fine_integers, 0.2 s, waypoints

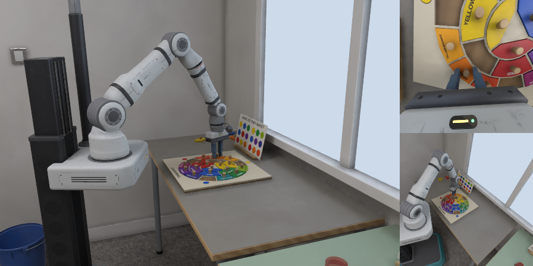R 463 363 32, 0 -1 -100, -70 -71 1, 30. Base. Camera 482 -1238 575, -6 96 -26, 100 6 -2
46260,36256,3167,29004,-11873,-2,2973,0,0,0

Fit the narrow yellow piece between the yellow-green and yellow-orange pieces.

46270,36262,5894,29005,-11876,4,2973,46,1,0
